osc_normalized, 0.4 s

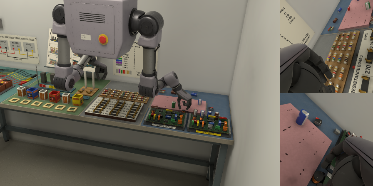R 428 -350 27, -6 2 -100, 18 -98 -3, 18, tips 15 23 124, 22 69 126, 5 43 74, -11 40 66, -27 38 59. L 371 215 157, 0 0 -100, -82 57 0, 13, tips 15 -33 124, 22 -61 125, 5 -61 125, -11 -40 66, -27 -37 59. Base. Camera -1128 -604 844, 85 31 -42, 35 -94 3

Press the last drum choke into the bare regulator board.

[-0.002, 0.005, -0.090, 0.013, -0.042, -0.029, 0.62, 0.000, 0.000, 0.000, 0.000, 0.000, 0.000, 0.000, 0.000, 0.000, 0.000, 0.000, 0.000, 0.000, 0.000, 0.000, 0.000, 0.000, 0.000, 0.000, 0.000, 0.000, 0.73, 0.000, 0.000, 0.000, 0.000, 0.000, 0.000, 0.000, 0.000, 0.000, 0.000, 0.000, 0.000, 0.000, 0.000, 0.000, 0.000, 0.000, 0.000]
